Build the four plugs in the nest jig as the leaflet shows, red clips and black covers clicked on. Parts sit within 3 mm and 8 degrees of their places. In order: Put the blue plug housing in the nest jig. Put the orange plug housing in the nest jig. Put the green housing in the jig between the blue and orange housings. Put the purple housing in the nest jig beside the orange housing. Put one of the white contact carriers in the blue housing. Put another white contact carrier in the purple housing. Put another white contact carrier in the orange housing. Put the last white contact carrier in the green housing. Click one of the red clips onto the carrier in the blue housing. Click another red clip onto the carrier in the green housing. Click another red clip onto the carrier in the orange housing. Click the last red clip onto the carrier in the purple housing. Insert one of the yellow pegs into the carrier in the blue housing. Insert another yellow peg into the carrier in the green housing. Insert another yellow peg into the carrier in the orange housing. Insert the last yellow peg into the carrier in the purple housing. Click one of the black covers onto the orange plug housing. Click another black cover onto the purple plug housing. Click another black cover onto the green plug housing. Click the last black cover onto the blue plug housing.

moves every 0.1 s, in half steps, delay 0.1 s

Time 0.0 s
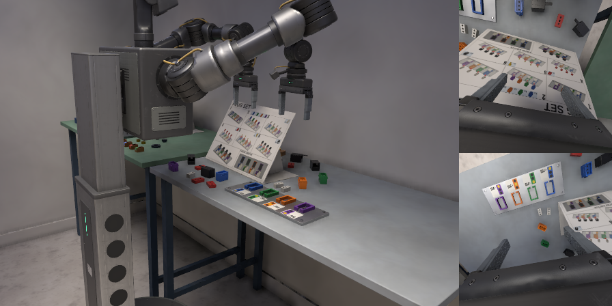C515 R553551579500600500442500581110e552472519 L515555660500600500442500581111e461479689

hold
R500496500 L500496500
R500486500e500486500 L500486500e500486500
R500472500e500472500 L500472500e500472500
R497458499e500458500 L499456498e500458500
R497446499e497452499 L497446499e499450498
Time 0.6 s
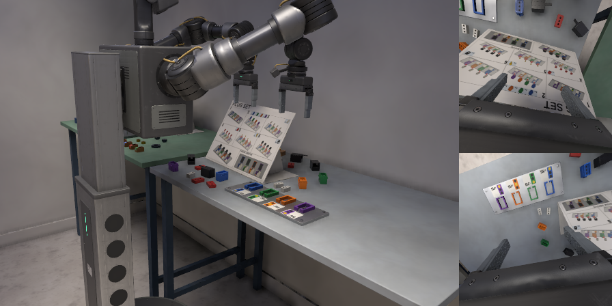C515 R554549579500600500442500581110e552469519 L515552660500600500442500581111e461477689

R497444499e497450499 L497444499e499448498
R500446500e497450499 L500448500e499450498
R500452500e500452500 L500452500e500452500
R501452502e500452500 L500452500e500452500
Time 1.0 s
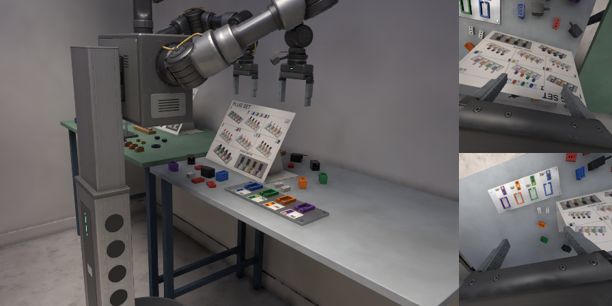C515 R553539579500600500442500581110e551460518 L514542660500600500442500581111e461467688

R500454500e500454500 L500454500e500454500
R500456500e500456500 L500456500e500456500
R500458500e500458500 L500458500e500458500
R500456500e500458500 L500456500e500458500
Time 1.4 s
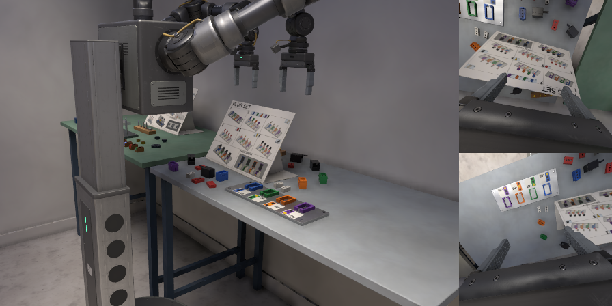C515 R553530579500600500442500581110e551451518 L515533660500600500442500581111e461458688

R500458500e500458500 L500458500e500458500
R500458500e500456500 L500458500e500458500
R500458500e500456500 L498458501e501458502
R500458500e502456499 L498458501e501458502
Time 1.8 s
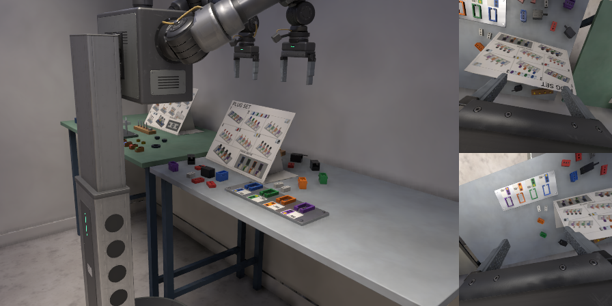C515 R553522579500600500442500581110e551443518 L515525660500600500442500581111e461450688

R500464500e504460500 L500464500e502460504
R497476499e504470500 L500476500e502470504
hold
R500498500
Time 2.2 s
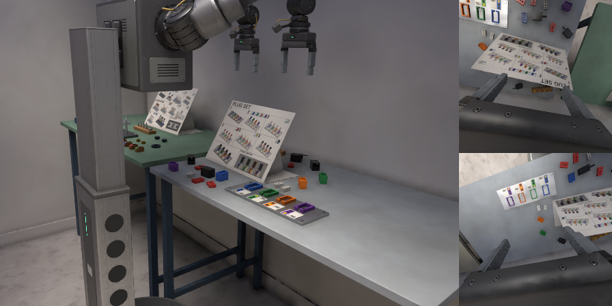C515 R553515579500600500442500581110e552435519 L515518660500600500442500581111e461443689

L500500500
hold
hold
R485516506500494500460e499498507
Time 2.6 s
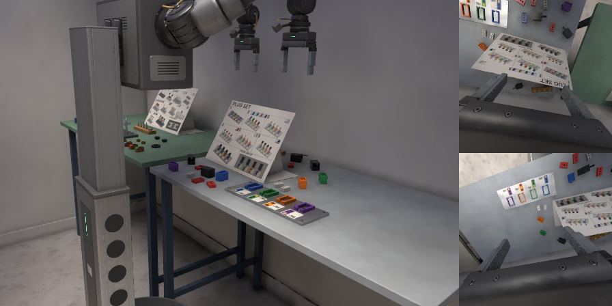C515 R554515579500600500442500581110e552435519 L515518660500600500442500581111e461443689

R469538514500486500460e499498521
R447572528500472500460e510512545
R430594539500458500467e519530567
R417610545500444500500e527554587
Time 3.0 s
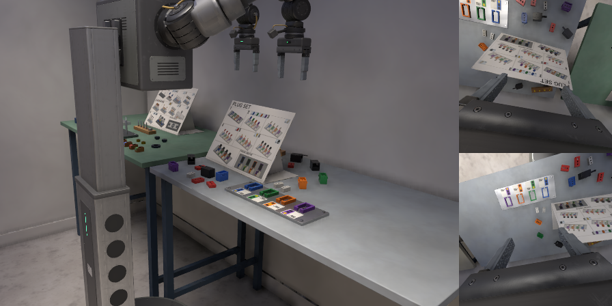C515 R548521581500600500435500576083e552435523 L515518660500600500442500581111e461443689

R414616547500436500500e527570601
R411618546501428502500e521578611
R411620546501424502500e511582621
R411620546503420501500e497586625
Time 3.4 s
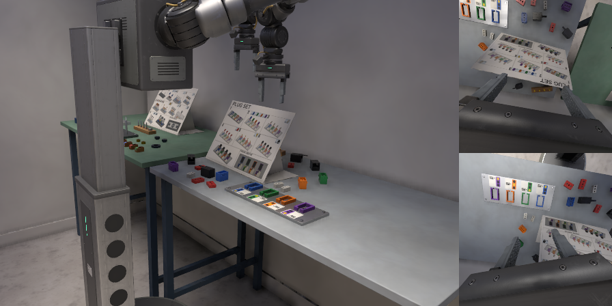C515 R533543590500600499410501544064e557447542 L515518660500600500442500581111e461443689

R411620546502420499500
R411618546502420499500
R411620546500422500500
R415620544500426500500
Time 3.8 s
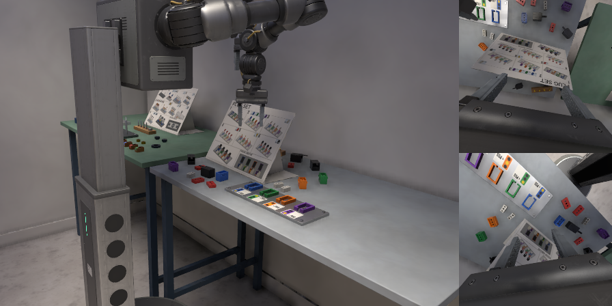C515 R516566599500600500400500492064e555465566 L515518660500600500442500581111e461443689

R418620542500432500500e449608596
R427614538503442501500e443604577
R438608532502450499500e445594562
R454592524502464499500
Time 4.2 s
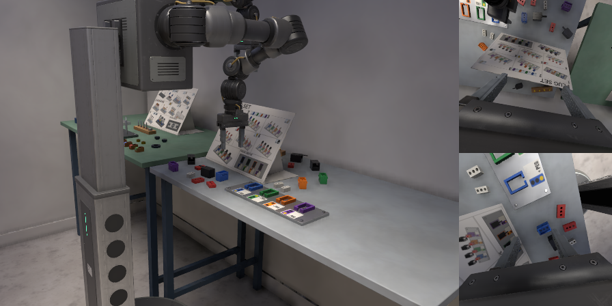C515 R498592608500600500416500446064e543490588 L515518660500600500442500581111e461442689

R468578517500474500500
R482556509500486500500
R491540505502492499500
R496522502
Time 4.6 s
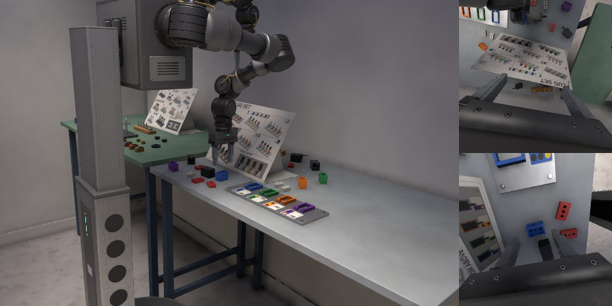C515 R493605611500600499426500433064e538500591 L514518660500600500442500581111e461443689

R500510500
R500502500500500500500
hold
R500500500
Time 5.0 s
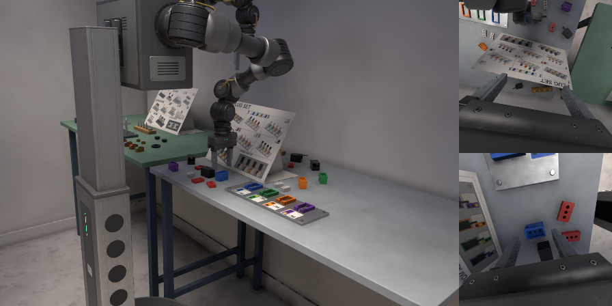C515 R492608612500600500427500432064e537502591 L515518660500600500442500581111e461443689

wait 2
R502508499
R502518499e502522490
R502524499e502536483
R500524500e502536483
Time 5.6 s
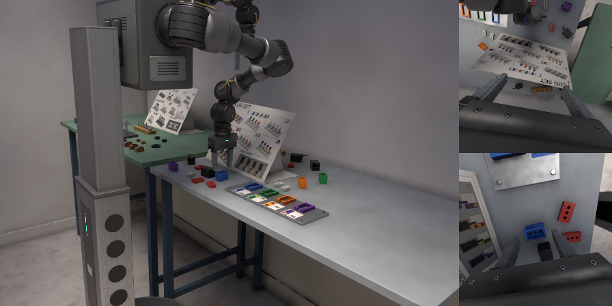C515 R493610612500600500427500432064e537504591 L514518660500600500442500581111e461443689

R500520500501502502500
R500514500500500500460
R500506500500500500460
R498502501500500500460
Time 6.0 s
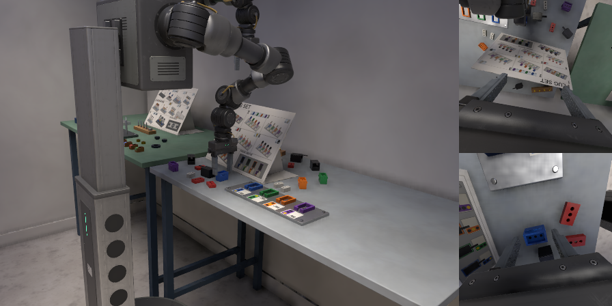C515 R493614611500600500426500432064e538509588 L515518660500600500442500581111e461443689

R500500500500500500460
R500500500500500500490
R500500500500500500490
R500496500500500500490
R502482499500492500500
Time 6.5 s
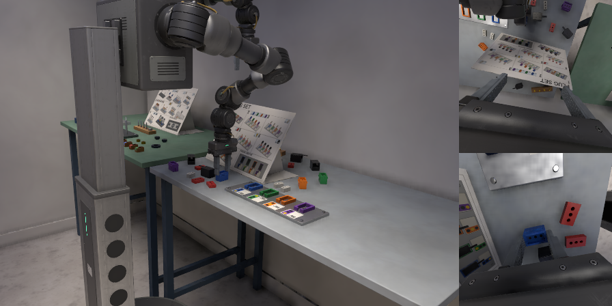C515 R493614612500600500426500432043e538510588 L515518660500600500442500581111e461443689

R503468496500480500500
R511458490500454500500
R519460481500430500500
R527466475500412500500
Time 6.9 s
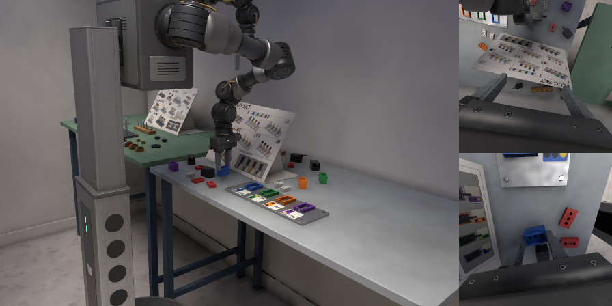C515 R494608610500600500441500419043e539505588 L514518660500600500442500581111e461443689

R530476471500404500500e528476472
R530482471500402500500
R530488471500402500500e530492462
R530492471500402500500e529496460
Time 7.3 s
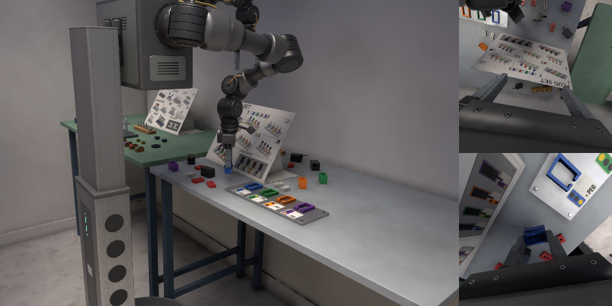C515 R500603605500600500500500400043e544499584 L515518660500600500442500581111e461443689

R528494472500400500500
R528496472500400500500e525500460
R529498474500400500500e523500461
R528500472500400500500e524500459
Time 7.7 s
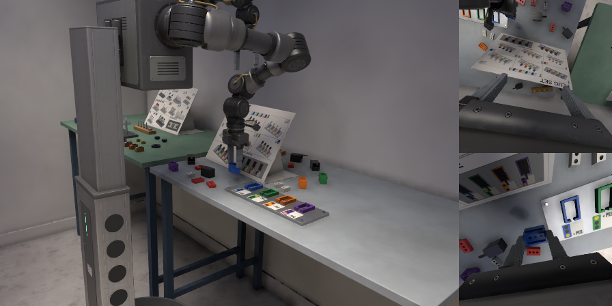C515 R505602600500600500561500421043e549498577 L515518660500600500442500581111e461443689

R531500473500400500500e522506455
R530500471500400500500e524504451
R532500470500400500500
R534502469500402500500e520502451
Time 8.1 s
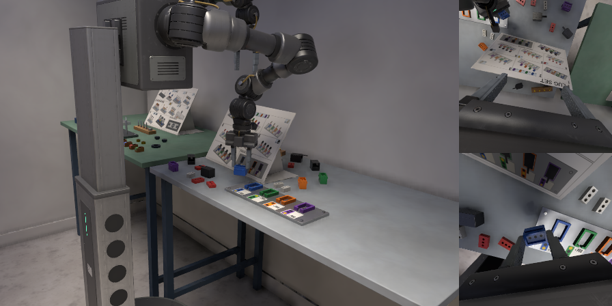C515 R511602594500600500597500475043e554499568 L515518660500600500442500581111e461443689

R534504469500406500500e520506447
R533506467500412500500
R531508468500420500500e516508449
R528512472500436500500e514516445
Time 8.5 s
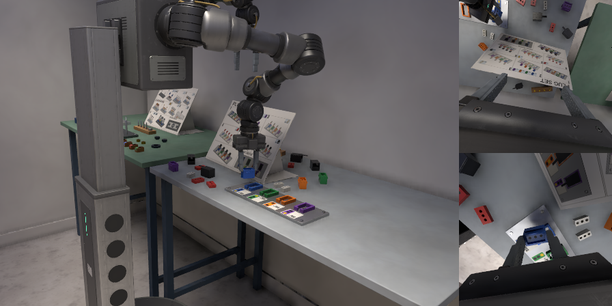C515 R517603588500600500594500535043e557499559 L515518660500600500442500581111e461443689

R524516476500452500500
R519514484500470500500
R512514489500484500500
R504510495500494500500
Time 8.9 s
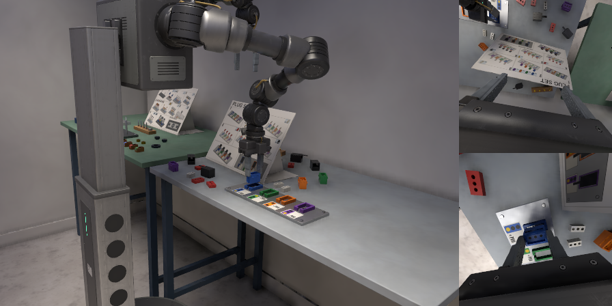C515 R522606584500600500579500561043e559501551 L515518660500600500442500581111e461443689

R502508499
hold
hold
hold
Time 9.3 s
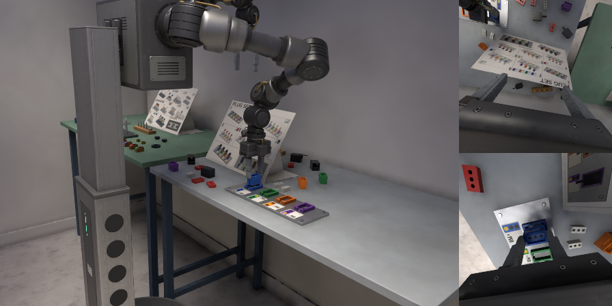C515 R522607584500600500578500562043e559502550 L515518660500600500442500581111e461443689

R500500500503498501500
R499502503504498503500
R499506503
R498510501
R500514500
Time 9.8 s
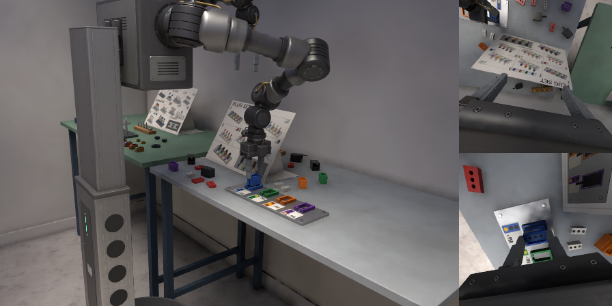C515 R522608584499600501578500563043e560503548 L515518660500600500442500581111e461443689

R500518500
R498516501
R498510501
R500504500
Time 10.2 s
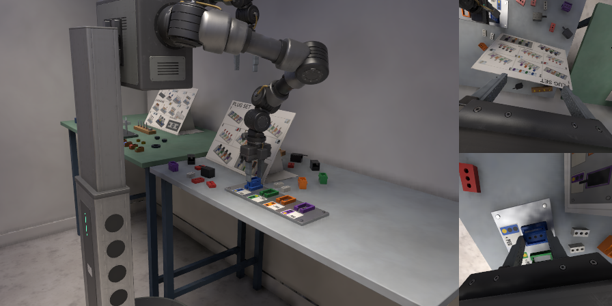C515 R522611584499600501578500563043e559505548 L514518660500600500442500581111e461443689

hold
hold
R498500501500500500513
hold
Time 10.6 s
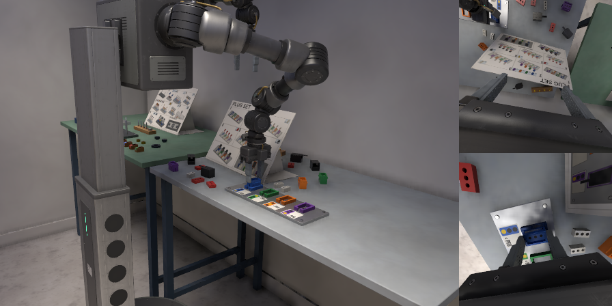C515 R522611584499600501578500563043e559505548 L515518660500600500442500581111e461443689

hold
R500500500
R502496499
R504480498
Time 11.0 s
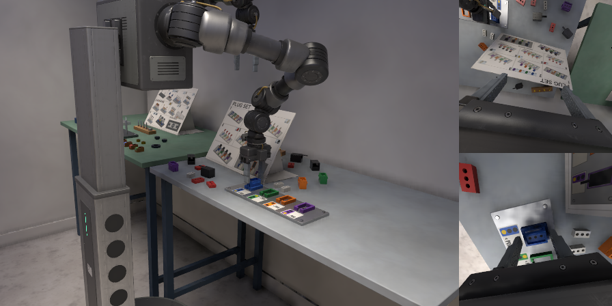C515 R522611584499600501578500563056e559506548 L515518660500600500442500581111e461443689

R512464494500504500490
R548458480500518500500
R586466462500534500500
R618478462499548498500
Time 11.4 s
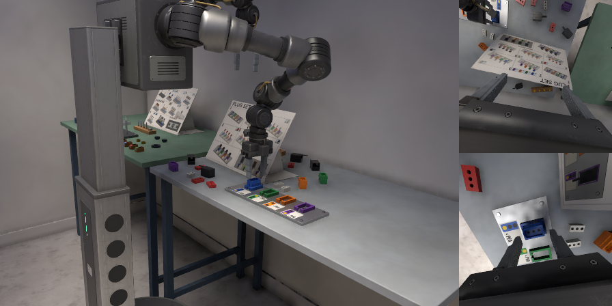C515 R525606583499600501580500560051e561501545 L514518660500600500442500581111e461443689

R628490477499556498500
R624498510498558501500
R615500540498556501500e501488515
R597504565497550499500
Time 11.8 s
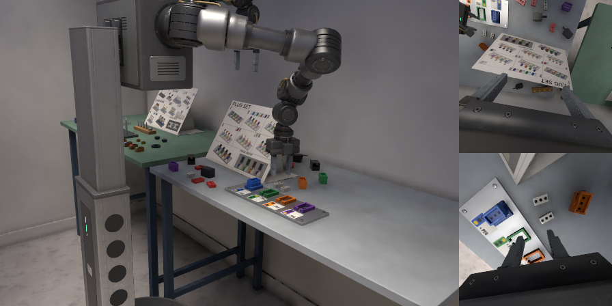C515 R548603578499600501596500529046e563496532 L515518660500600500442500581111e461443689

R581506573499542498500
R560512568499532498500
R543516552499522498500
R526518536502512499500
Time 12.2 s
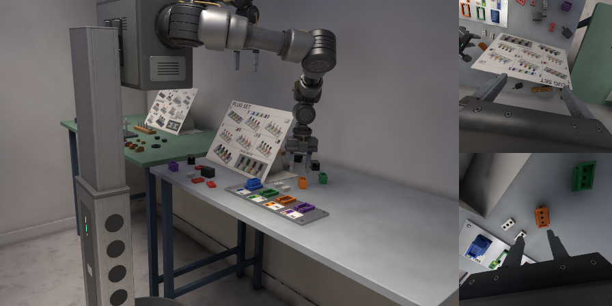C515 R565605591499600500600501500046e562497542 L515518661500600500442500581111e461443689

R515516519502506499500
R507512510
R502508504
hold
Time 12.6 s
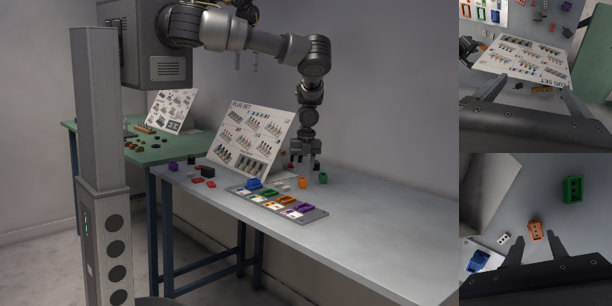C515 R569608596499600501600501494046e560500548 L515518660500600500442500581111e461443689

hold
hold
R500508500
R500516500499500498500
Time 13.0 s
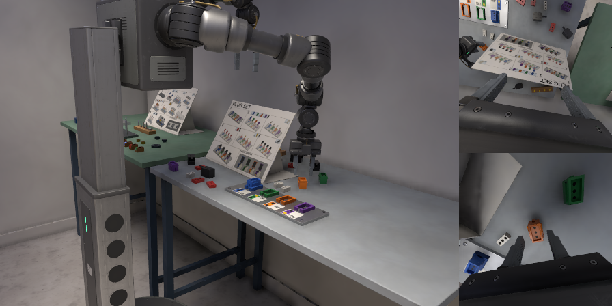C515 R569608596500600501600500494046e560500548 L515518660500600500442500581111e461443689

R499524498
R500522500
R500518500
R500512500500500500460
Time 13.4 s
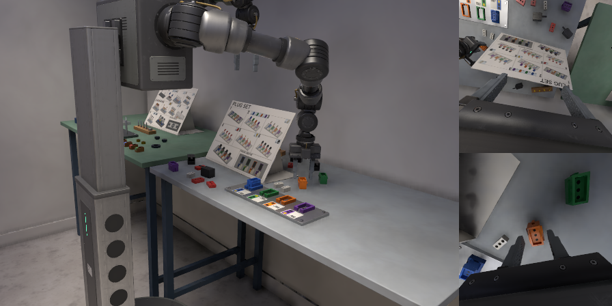C515 R569612596500600500600500494046e559503549 L515518660500600500442500581111e461443689

R499506498500500500460
R500502500500500500460
R500500500500502500469
hold
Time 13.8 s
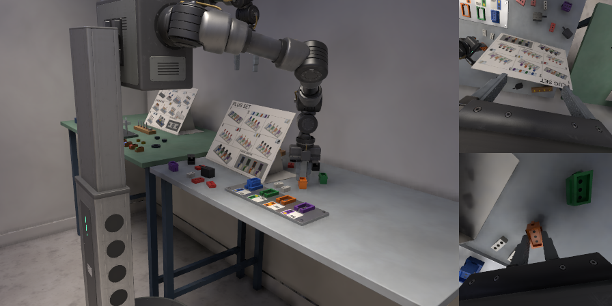C515 R569614596500600500600500494025e559504550 L515518660500600500442500581111e461443689

R500500500500500500500
R500496500500500500500
R499482498500508500500
R498466496500522500500
R493458486500550500500
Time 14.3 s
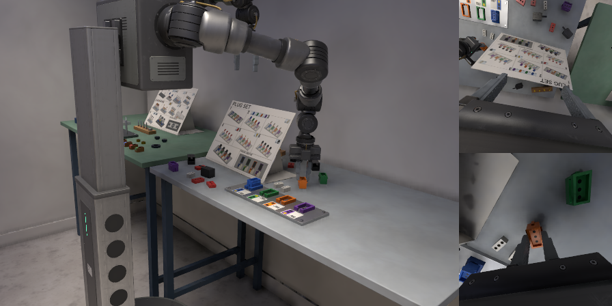C515 R569613595500600500600500492025e559503549 L515518660500600500442500581111e461443689

R486460473500576500500
R482468464500596500500
R481476463500600500500
R481484463500602500500e504506455
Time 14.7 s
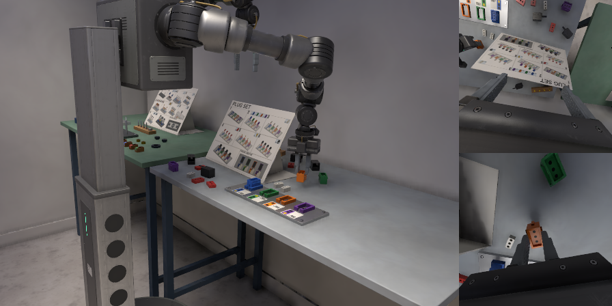C515 R566605591500600500587500450025e561501541 L515518660500600500442500581111e461443689

R482488462500604500500
R482492464500604500500
R482494464500606500500
R482496464500606500500
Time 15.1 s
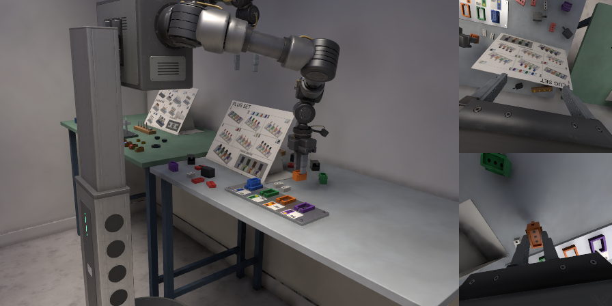C515 R563603584501600500536500407025e562503532 L515518660500600500442500581111e461443689

R484496465501604502500
R483498466501604502500e496510462
R483500466500604500500e495510464
R483500468500604500500e494510463
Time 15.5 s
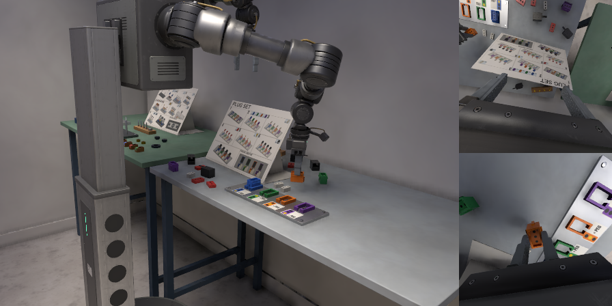C515 R560602578500600500467500405025e561506523 L515518660500600500442500581111e461443689

R483500466500604500500e492512463
R484500465500604500500e492510463
R482500464500604500500
R483502464500606500500
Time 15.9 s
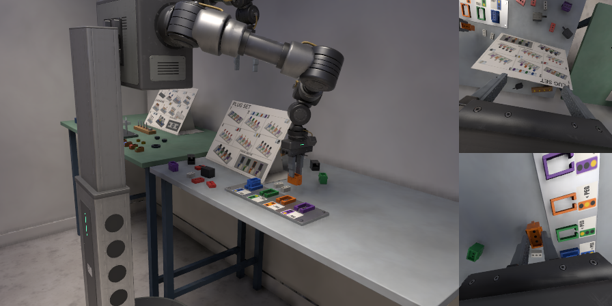C515 R556602571501600500415501448025e559508516 L515518660500600500442500581111e461442689

R481502463501604502500
R480502461501602502500
R479504459500600500500
R478506457500596500500e489504461
